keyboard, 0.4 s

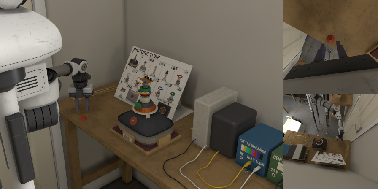R -291 813 1496, 0 100 0, 100 0 -6, 36. Base. Camera 1635, 0 44 90, 100 0 0

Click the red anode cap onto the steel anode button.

> f8 w1
